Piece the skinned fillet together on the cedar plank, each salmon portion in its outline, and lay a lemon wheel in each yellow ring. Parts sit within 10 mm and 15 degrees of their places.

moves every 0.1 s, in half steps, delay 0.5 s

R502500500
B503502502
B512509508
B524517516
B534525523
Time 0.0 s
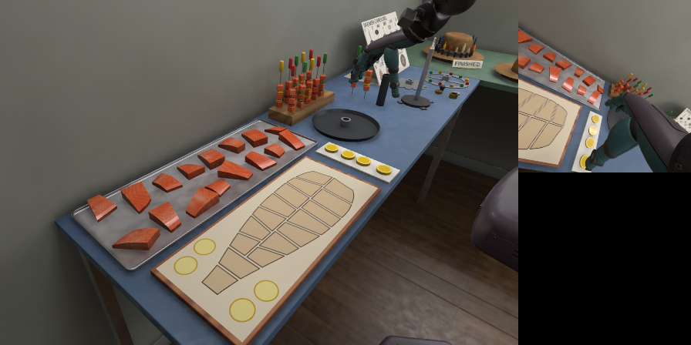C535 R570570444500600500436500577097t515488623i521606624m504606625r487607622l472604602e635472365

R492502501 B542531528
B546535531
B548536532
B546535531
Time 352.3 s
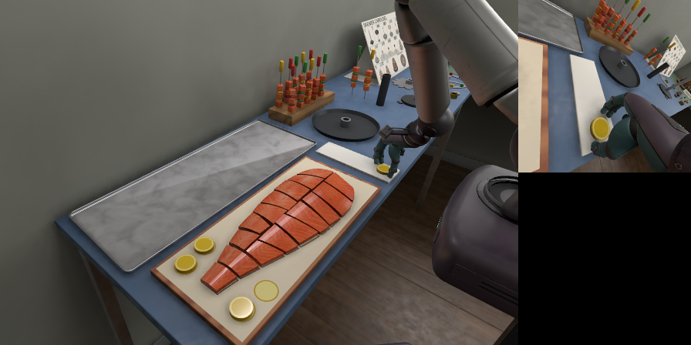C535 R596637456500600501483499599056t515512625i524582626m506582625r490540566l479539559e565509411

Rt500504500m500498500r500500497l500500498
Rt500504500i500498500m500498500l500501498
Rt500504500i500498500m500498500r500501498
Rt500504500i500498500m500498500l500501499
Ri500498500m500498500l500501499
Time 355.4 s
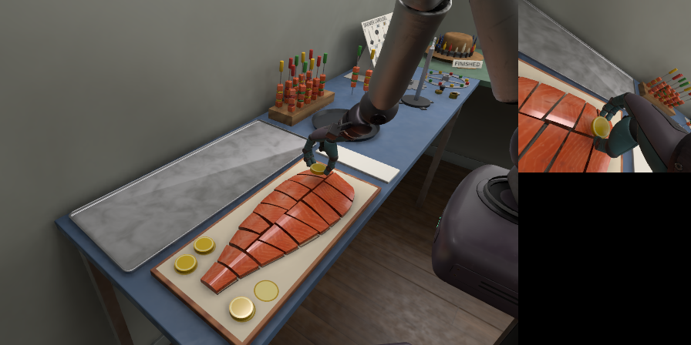C535 R539620429500600502434499575038t515521624i524573625m506573625r490542559l478541554e559490373

R437500332500454502500e509498419
R449500327500456502500e515498419
R463500327498456502500e519498420
R475502332498458500500
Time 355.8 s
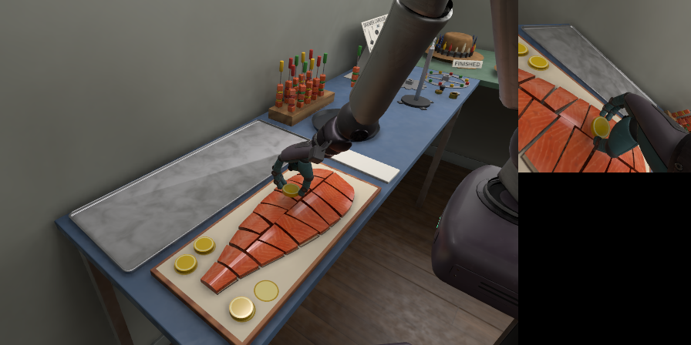C535 R520620405499600501417499556038t515521624i524573625m506573625r490542559l478541554e557489359

R489510354498464500500
R496522381500470500500
R501530422
R503532458500488502500
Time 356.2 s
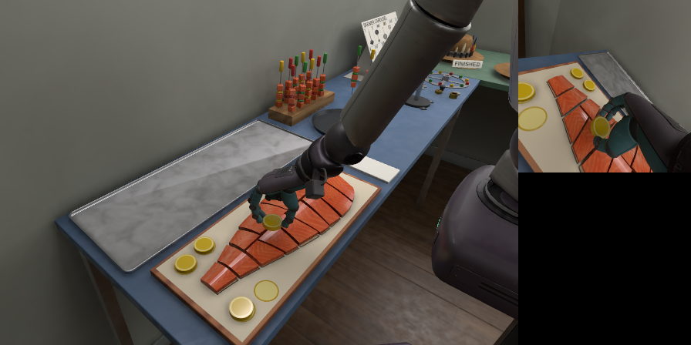C535 R509621377499600501405498532038t515521624i524573625m506573625r490542559l478541554e558489345

R502524484
R502512496
R502502500498500500500
hold
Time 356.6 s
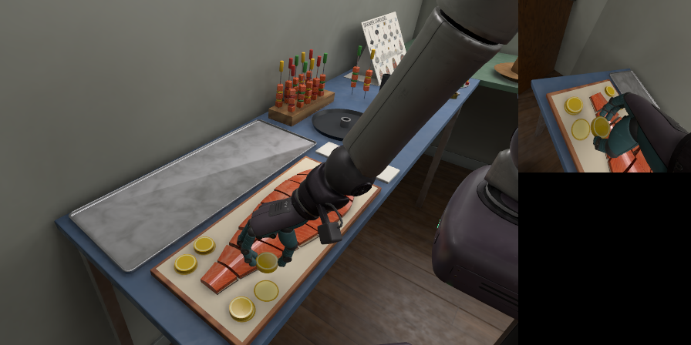C535 R506623353499600501401499512038t515521624i524573625m506573625r490542559l478541554e561490333

R502498500
hold
R502510500
R502530500
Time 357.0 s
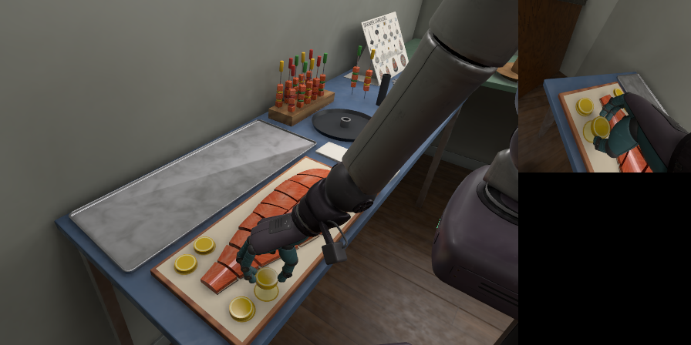C535 R506627350498600500400498509038t515521624i524573625m506573625r490542559l478541554e558493329

R502542500
R502546500
R504536500
hold
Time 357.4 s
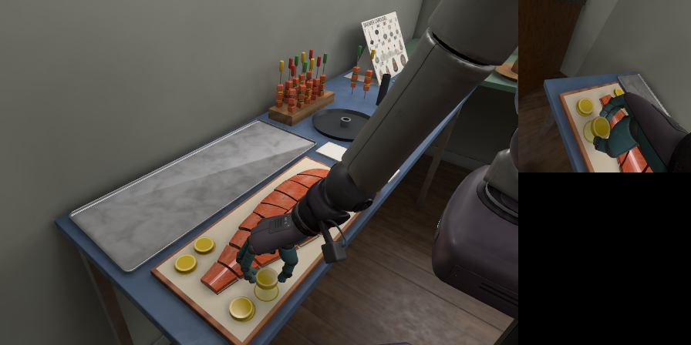C535 R506627349499600500400499509038t515521624i524573625m506573625r490542559l478541554e558493329

hold
hold
hold
hold
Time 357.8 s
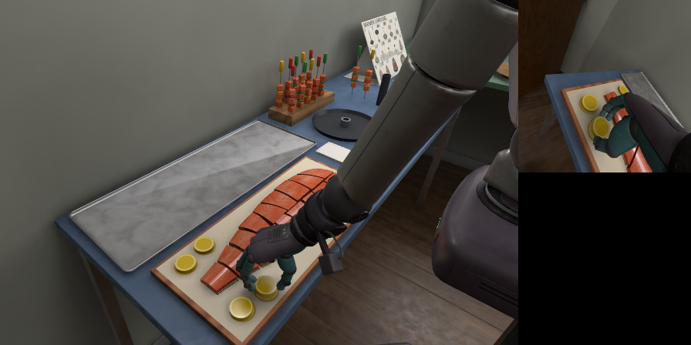C535 R506633349499600500400499509038t515521624i524573625m506573625r490542559l478541554e553498327

hold
hold
hold
Rt500502500i500499500m500498500
R504494500t501500500i500499500m500499500
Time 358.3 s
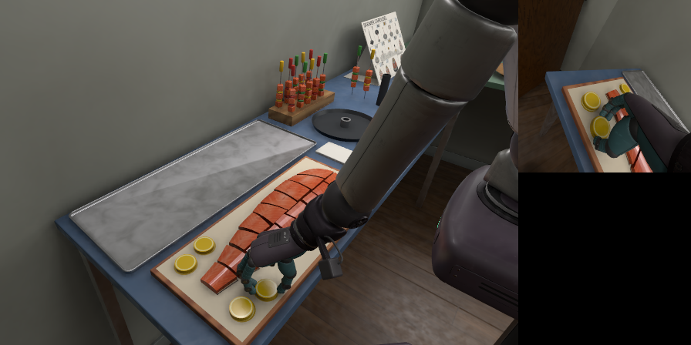C535 R506635349499600500400499509038t515521624i524573625m506573625r490542559l478541554e551501326

R504480500t500498500i500502500m500502500
R504458502t500496500i500504500m500505500
R502424502t500489500i500512500m500511500r500500502l500500501
R504394502t500478500i500522500m500521500l500498503
R504370500t500479500i500520500m500520500l500499504
R506362501r500500502l501499504
R508372501i500504500r500500502
R510390501500500498500r500500502
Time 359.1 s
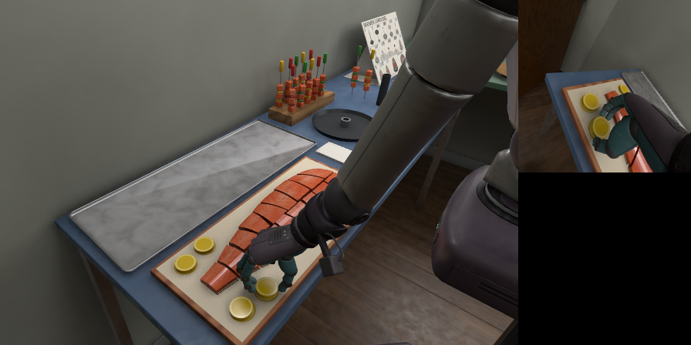C535 R507632349499600500400499509043t515518624i524575625m506576625r490542559l478541554e553498327

R514424502r500500502l500500501
R516456502
R514480502500500498500
Rr500499501
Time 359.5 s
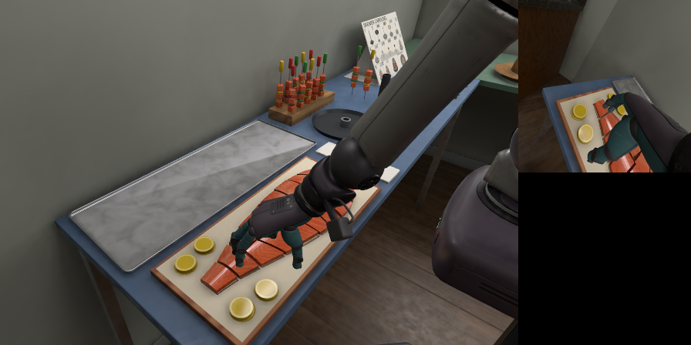C535 R507613350498600500400498509088t515496624i524598625m506598625r490542562l478540558e571483336

hold
Rr500499501
hold
hold
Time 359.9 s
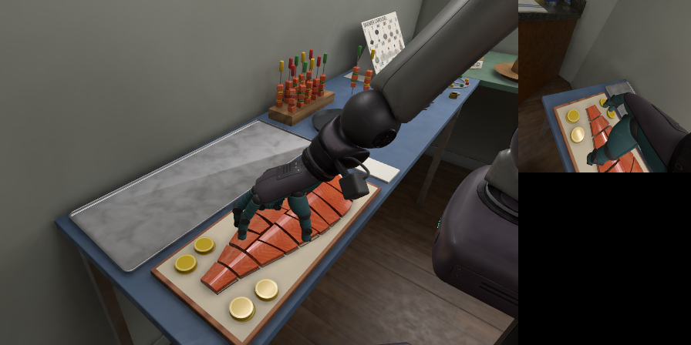C535 R508599350499600500400499509090t515494624i524599625m506599625r490542564l478539559e587475344

Rr500500501
hold
hold
hold
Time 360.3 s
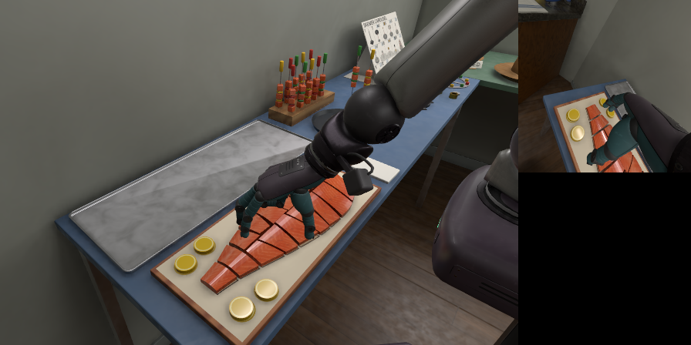C535 R509598350500600500400500509090t515494624i524599625m506599625r490541565l478539559e588475345

hold
hold
hold
hold
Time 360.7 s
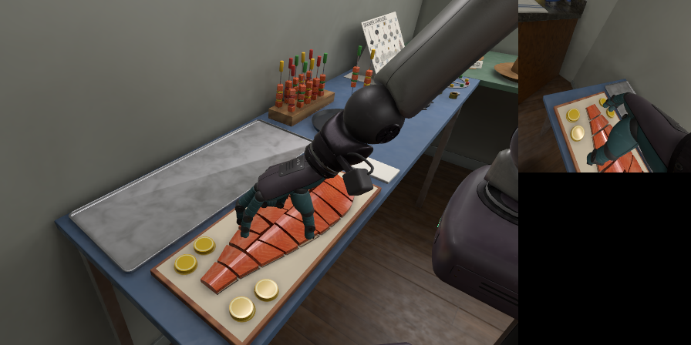C535 R509598350500600500400500509090t515494624i524599625m506599625r490540566l478539559e588475345

hold
hold
hold
hold
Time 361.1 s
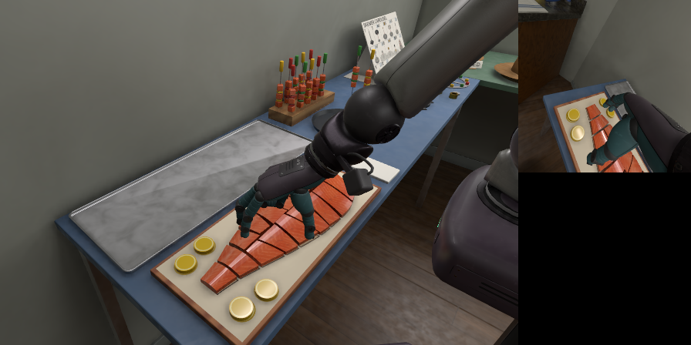C535 R509598350500600500400500509090t515494624i524599625m506599625r490540566l478539559e588475345

done
